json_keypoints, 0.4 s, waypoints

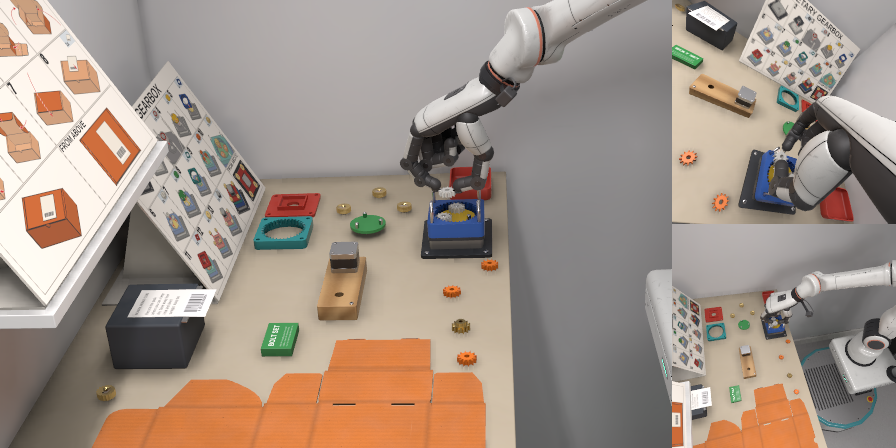R 485 -205 909, 2 0 -100, 97 -26 2, 8, tips 25 45 155, 25 86 157, 9 63 91, -15 60 82, -31 59 74. Base. Camera 423 1433 1677, 13 -89 -44, -99 -11 -9
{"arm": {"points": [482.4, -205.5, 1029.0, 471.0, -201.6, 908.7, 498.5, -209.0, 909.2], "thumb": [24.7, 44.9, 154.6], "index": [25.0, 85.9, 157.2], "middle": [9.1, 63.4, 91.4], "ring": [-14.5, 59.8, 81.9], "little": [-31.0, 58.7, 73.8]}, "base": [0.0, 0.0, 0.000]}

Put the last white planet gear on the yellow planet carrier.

{"arm": {"points": [458.3, -230.2, 1020.4, 450.0, -228.6, 900.3, 470.0, -229.9, 900.6], "thumb": [24.4, 49.2, 153.5], "index": [25.4, 81.6, 155.4], "middle": [9.1, 63.4, 91.3], "ring": [-14.7, 59.1, 82.1], "little": [-30.4, 58.7, 73.6]}}
